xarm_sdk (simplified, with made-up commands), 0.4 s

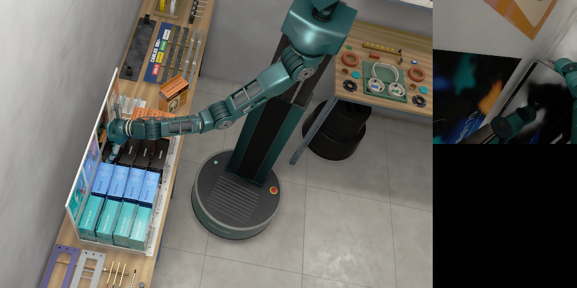R 486 -537 169, 14 -51 -85, -21 82 -53, 114, tips 0 35 135, 68 39 154, -72 41 153. Base. Camera 1152 6 1594, -52 -10 -85, -42 90 15
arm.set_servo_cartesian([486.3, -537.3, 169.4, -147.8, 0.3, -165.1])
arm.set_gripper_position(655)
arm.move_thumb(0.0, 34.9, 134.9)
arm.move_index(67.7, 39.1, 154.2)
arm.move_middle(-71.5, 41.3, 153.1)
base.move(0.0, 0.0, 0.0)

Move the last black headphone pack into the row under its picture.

arm.set_servo_cartesian([485.3, -537.8, 187.1, -147.8, 0.2, -165.1])
arm.set_gripper_position(566)
arm.move_thumb(0.0, 35.4, 134.9)
arm.move_index(64.9, 37.6, 155.3)
arm.move_middle(-68.1, 39.1, 154.6)
base.move(0.1, 0.0, 0.0)
